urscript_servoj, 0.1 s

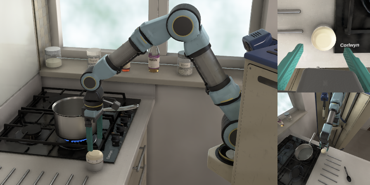R joints 45 24 1 107 -1 49 8, 519 -477 103, 1 0 -100, -78 -62 0, 80. Torso joints 687. Camera 1113 656 854, -52 -75 -40, -82 57 0
servoj([0.7894, 0.4229, 0.0251, 1.8591, -0.0119, 0.8525, 0.1376])
rq_move(0)
set_torso([0.687])

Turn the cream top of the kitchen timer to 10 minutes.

servoj([0.7898, 0.3391, 0.0250, 1.8626, -0.0086, 0.9354, 0.1351])
